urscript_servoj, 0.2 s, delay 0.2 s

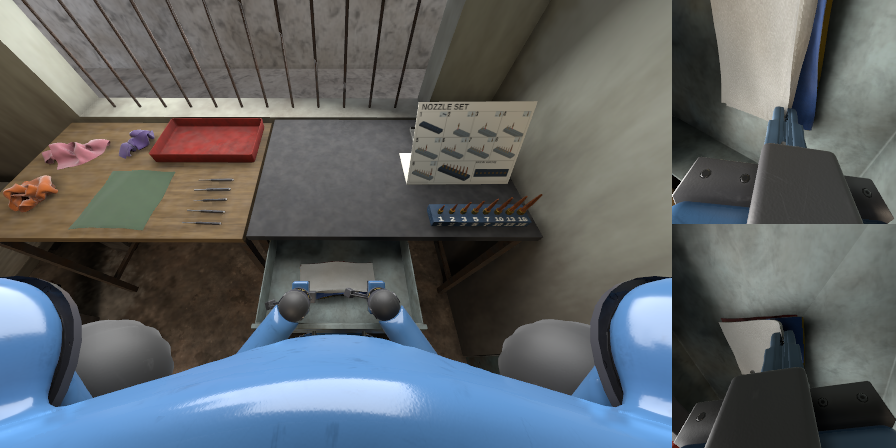R joints -32 -30 123 -13 -74 123, 316 -125 746, 40 0 -92, -92 0 -40, 3. L joints -37 -28 123 -15 -75 -52, 316 109 746, 41 0 -91, -91 -1 -41, 3. Torso joints 636. Base. Head 0 58. Camera 99 0 1547, 53 0 -85, 0 -100 0
servoj([-0.5555, -0.5165, 2.1542, -0.2240, -1.2891, 2.1544]) # right
rq_move(248) # right
servoj([-0.6404, -0.4951, 2.1408, -0.2602, -1.3106, -0.8996]) # left
rq_move(248) # left
set_torso([0.636])
set_base([0.000, 0.000, 0.0000])
set_head([0.0001, 1.0125])

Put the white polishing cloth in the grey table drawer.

servoj([-0.5574, -0.5178, 2.1537, -0.2262, -1.2856, 2.1570]) # right
rq_move(183) # right
servoj([-0.6383, -0.4944, 2.1416, -0.2591, -1.3126, -0.9023]) # left
rq_move(183) # left
